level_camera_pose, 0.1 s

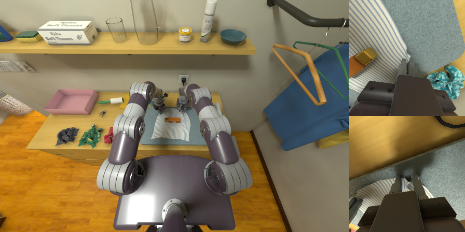R 67 797 569, 0 100 1, 98 0 -18, 32. L -115 797 549, 0 100 0, -68 0 74, 7. Base. Head 0 57. Camera 1722, 0 84 54, 100 0 0
R517699392500600501598500482032 L471699387500600500432500574007 B500500500 E500500

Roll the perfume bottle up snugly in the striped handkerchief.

R517701392500600501598500482031 L471700387500600500433500574008
